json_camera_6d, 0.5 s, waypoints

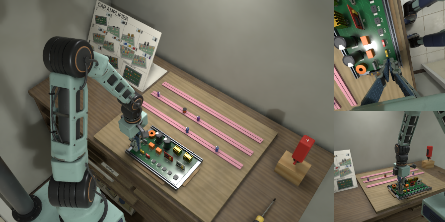R -122 139 1330, 0 64 77, -64 59 -49, 4. Base. Camera 1170, 0 -64 -77
{"arm": {"position": [-0.122, 0.139, 1.330], "rotation": [0.768, 0.491, -0.412, -0.641, 0.591, -0.490], "gripper": 0.004}, "base": [0.000, 0.000, 0.000]}

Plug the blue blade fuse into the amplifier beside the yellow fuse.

{"arm": {"position": [-0.122, 0.141, 1.331], "rotation": [0.769, 0.489, -0.413, -0.640, 0.591, -0.492], "gripper": 0.019}, "base": [0.000, 0.000, 0.000]}
